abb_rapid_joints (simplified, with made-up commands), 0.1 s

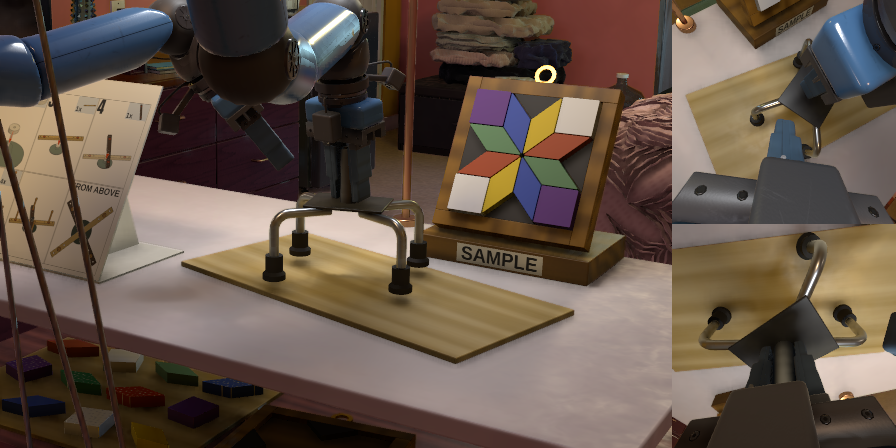R joints -14 21 77 -4 -91 -156, 580 -103 136, 14 -3 -99, 17 99 -1, 25. L joints -17 8 93 22 -69 -35, 557 -7 172, 40 -48 -78, -76 -65 1, 0. Torso joints 802. Base. Camera -684 -809 478, 84 48 -26, 50 -86 2
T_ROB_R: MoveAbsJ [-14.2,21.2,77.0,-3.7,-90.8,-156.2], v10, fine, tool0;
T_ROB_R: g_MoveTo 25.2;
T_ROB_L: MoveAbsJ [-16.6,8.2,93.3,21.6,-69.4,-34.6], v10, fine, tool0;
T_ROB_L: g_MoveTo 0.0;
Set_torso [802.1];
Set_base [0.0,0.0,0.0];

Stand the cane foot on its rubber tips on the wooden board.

T_ROB_R: MoveAbsJ [-14.2,21.3,76.8,-3.6,-90.8,-156.2], v10, fine, tool0;
T_ROB_R: g_MoveTo 0.5;
T_ROB_L: MoveAbsJ [-16.5,8.2,93.4,21.8,-69.7,-34.6], v30, fine, tool0;
T_ROB_L: g_MoveTo 0.4;
Set_base [-0.4,0.0,0.0];
